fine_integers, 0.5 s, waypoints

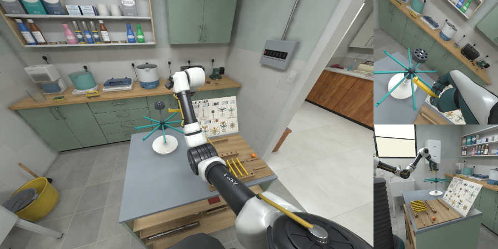R 618 -272 346, -1 5 -100, 99 -11 -1, 4, tips 15 38 124, 23 57 125, 7 57 126, -10 43 56, -22 42 51. Base. Camera 72 -41 692, 72 -34 -60, -43 -90 0
61776,-27189,34577,-23080,-20700,-423,399,1544,3801,12438,2312,5743,12486,651,5657,12567,-968,4304,5626,-2194,4190,5132,0,0,0

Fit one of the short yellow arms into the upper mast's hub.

69125,-15875,40393,-17139,-26663,-205,0,1635,4689,12220,2249,5371,12354,618,5215,12386,-976,4326,5619,-2135,4109,5214,1,9,2
